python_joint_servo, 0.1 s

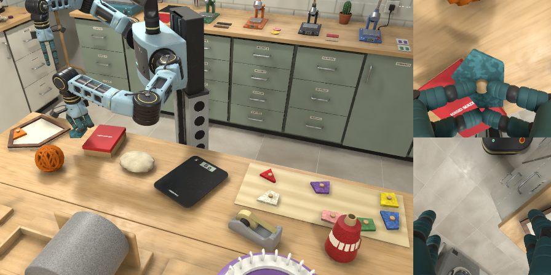R joints 129 46 -110 94 -63 98 135, 471 -221 216, 0 0 -100, 0 100 0, 112, tips 19 -66 131, 19 66 131, -19 66 131, -19 -66 131. L joints 83 57 -74 109 -87 102 -22, 442 232 84, -6 -1 -100, 29 -96 0, 9, tips 19 12 108, 19 -13 109, -19 -6 108, -19 6 108. Torso joints 632. Base. Camera 521 1441 851, -36 -73 -58, -89 45 0
right.servo_j([2.260, 0.803, -1.919, 1.646, -1.098, 1.704, 2.363])
right.gripper.move(0.112)
right.move_thumb(0.019, -0.066, 0.131)
right.move_index(0.019, 0.066, 0.131)
right.move_middle(-0.019, 0.066, 0.131)
right.move_ring(-0.019, -0.066, 0.131)
left.servo_j([1.454, 1.001, -1.292, 1.905, -1.521, 1.782, -0.376])
left.gripper.move(0.009)
left.move_thumb(0.019, 0.012, 0.108)
left.move_index(0.019, -0.013, 0.109)
left.move_middle(-0.019, -0.006, 0.108)
left.move_ring(-0.019, 0.006, 0.108)
torso.move(0.632)
base.move(0.000, 0.000, 0.000)

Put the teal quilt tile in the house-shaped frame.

right.servo_j([2.262, 0.804, -1.918, 1.651, -1.096, 1.704, 2.368])
left.servo_j([1.454, 1.007, -1.290, 1.911, -1.519, 1.781, -0.376])
left.gripper.move(0.000)
left.move_thumb(0.019, 0.010, 0.107)
left.move_index(0.019, -0.010, 0.107)
left.move_middle(-0.019, -0.005, 0.106)
left.move_ring(-0.019, 0.005, 0.106)
base.move(0.032, -0.031, -0.001)
